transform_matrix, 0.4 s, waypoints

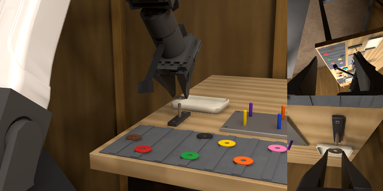R 475 28 61, 56 30 -78, -50 86 -3, 29. L 214 166 182, 40 -37 -84, 82 54 16, 75. Camera 53 -624 249, 45 86 -24, 88 -47 -3
right matrix: -0.661 -0.504 0.556 0.475 -0.409 0.863 0.296 0.028 -0.629 -0.031 -0.777 0.061; gripper: 0.029
left matrix: -0.401 0.825 0.399 0.214 0.755 0.544 -0.365 0.166 -0.518 0.155 -0.841 0.182; gripper: 0.075

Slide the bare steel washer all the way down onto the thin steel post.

right matrix: -0.662 -0.504 0.555 0.474 -0.410 0.863 0.295 0.027 -0.628 -0.032 -0.778 0.055; gripper: 0.025
